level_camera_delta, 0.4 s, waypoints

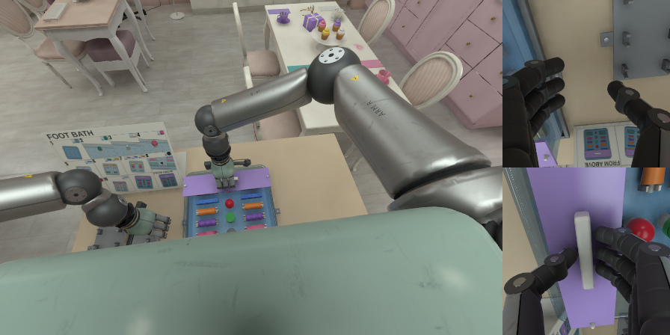R -95 656 292, 2 100 -6, 12 -6 -99, 19, tips 0 -19 144, 23 17 147, 0 18 147, -23 17 146. L -333 657 110, 0 100 -1, -100 0 8, 47, tips 0 33 145, 23 -31 146, 0 -32 147, -23 -31 146. Base. Camera 776, 0 88 47, 100 0 0

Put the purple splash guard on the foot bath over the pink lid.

R502486500500500500505t500497501i500504500m500503500r500504500 L500500500500500500499t500500500i500500500m500500500r500500500 B500500500
